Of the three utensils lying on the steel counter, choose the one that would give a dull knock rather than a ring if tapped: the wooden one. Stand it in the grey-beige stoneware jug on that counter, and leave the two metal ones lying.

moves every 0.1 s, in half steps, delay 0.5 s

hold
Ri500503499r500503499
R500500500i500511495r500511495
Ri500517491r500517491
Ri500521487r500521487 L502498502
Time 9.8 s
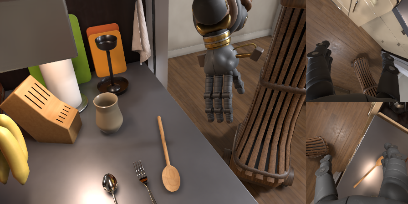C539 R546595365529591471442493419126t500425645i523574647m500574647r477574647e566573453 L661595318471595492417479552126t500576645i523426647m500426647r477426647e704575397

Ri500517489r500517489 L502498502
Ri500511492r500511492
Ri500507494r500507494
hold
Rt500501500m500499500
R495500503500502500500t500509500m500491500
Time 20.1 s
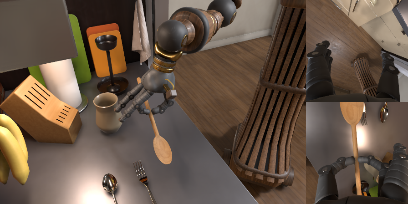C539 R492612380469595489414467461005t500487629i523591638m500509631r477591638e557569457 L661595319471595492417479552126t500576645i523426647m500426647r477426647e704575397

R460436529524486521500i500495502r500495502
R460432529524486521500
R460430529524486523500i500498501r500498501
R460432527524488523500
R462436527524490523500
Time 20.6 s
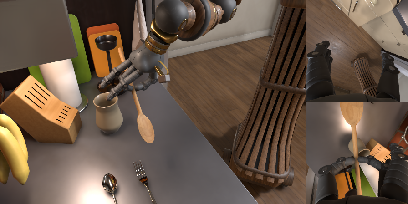C539 R480596387450587504428462442005t500487630i523582643m500509631r477582643e555565454 L661595318471595492417479552126t500576645i523426647m500426647r477426647e704575397

R464444526524490523500
R467456524524490523500
R469468522524490521500
R473478521525490517500
R478484518524490515500
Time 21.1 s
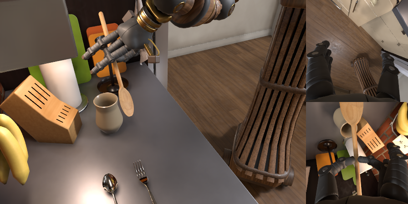C539 R468577395432572515444464425005t500487630i523578645m500509631r477578645e553562454 L661595318471595492417479552126t500576645i523426647m500426647r477426647e704575397

R483492515520492512500
R489500514515494509500 L502498502
R494502511511494508500
R498502502
hold
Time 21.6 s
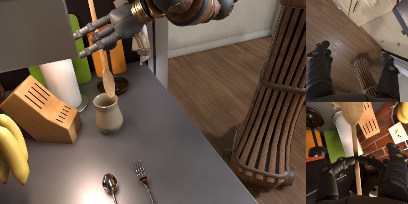C539 R459568401419554523458474413005t500487629i523578645m500509631r477578645e553563456 L661595318471595492417479552126t500576645i523426647m500426647r477426647e704575397

R501500494
R502500498
hold
hold
R498498508 L499498504
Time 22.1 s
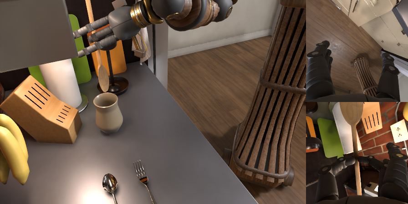C539 R457568403415548524463480409005t500487629i523578645m500509631r477578645e553566457 L661595318471595492417479552126t500576645i523426647m500426647r477426647e704575397

R500498510
hold
hold
hold
R499508494500500498500
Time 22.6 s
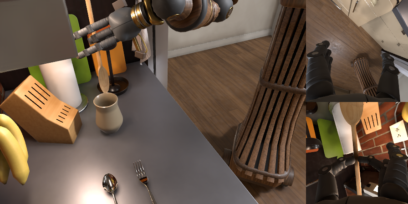C539 R458568403415548524463479409005t500487629i523578645m500509631r477578645e553566457 L661595318471595492417479552126t500576645i523426647m500426647r477426647e704575397

R498522489498500498500
R498534491498500498500 L500500500
R499542496498500498500
R498550498498498498500
R498556500498498498500
R500560502498500498500
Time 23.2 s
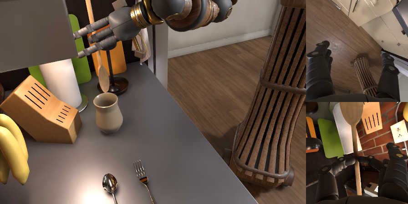C539 R457570403416548524463480409005t500487629i523578645m500509631r477578645e553566457 L661595319471595492417479552126t500576645i523426647m500426647r477426647e704575397

R502562500
R500562500
R500558500
R500550500 L500500500
R502540500
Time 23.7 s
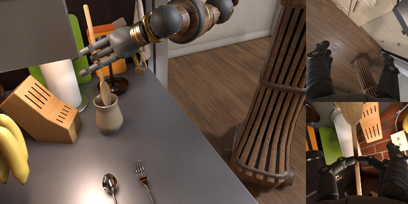C539 R457584401417550522463479409005t500487629i523578645m500509631r477578645e555568458 L662595318471595492417479551126t500576645i523426647m500426647r477426647e705575397

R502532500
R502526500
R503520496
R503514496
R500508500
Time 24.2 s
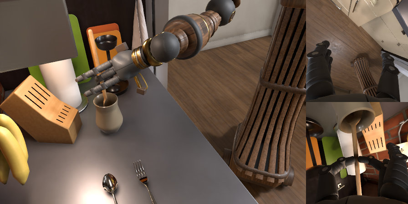C539 R457600401417551523463480410005t500487629i523578645m500509631r477578645e556569457 L661595318471595492417479552126t500576645i523426647m500426647r477426647e704575397

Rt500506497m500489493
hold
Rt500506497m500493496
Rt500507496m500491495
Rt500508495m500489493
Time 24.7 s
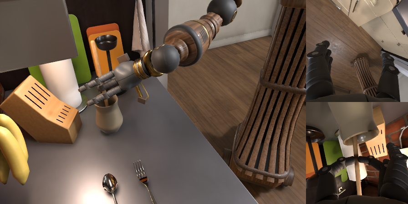C539 R457606401417551523463479410005t500487629i523578645m500509631r477578645e557569456 L661595318471595492417479552126t500576645i523426647m500426647r477426647e704575397

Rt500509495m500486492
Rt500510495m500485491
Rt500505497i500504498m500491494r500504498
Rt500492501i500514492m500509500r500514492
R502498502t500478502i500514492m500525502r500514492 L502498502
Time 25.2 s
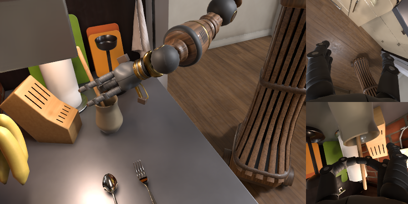C539 R457606401417551523463479410000t500491627i523578645m500504628r477578645e557569456 L661595318471595492417479552126t500576645i523426647m500426647r477426647e704575397

R503500496t500476502i500517489m500528502r500517489 L502500498
R501500494i500514489r500514489
Rt500489501i500510492r500510492
hold
Rm500501500
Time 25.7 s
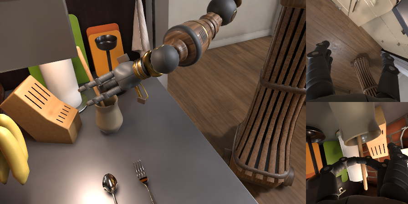C539 R457606402417551523463479410000t500488628i523586641m500506628r477586641e557569457 L661595319471595492417479552126t500576645i523426647m500426647r477426647e704575397

R499498506t500499500
Rt500501499m500499500
R502500502
R504498499
R511494496t500501500
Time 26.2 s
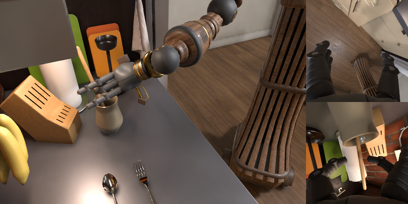C539 R457606401417551522463479409048t500467629i523602629m500532630r477602629e557568456 L661595318471595492417479552126t500576645i523426647m500426647r477426647e704575397

R522488494
R538482491
R550476485
R558468483
R567458481 L502498500
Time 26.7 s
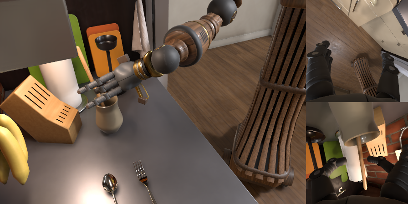C539 R458606401417551523463479410047t500467629i523602629m500531630r477602629e557570456 L661595318471595492417479552126t500576645i523426647m500426647r477426647e704575397

R565458482
R554464484 L498498500
R541470488
R533476490 L498500502
R520484494
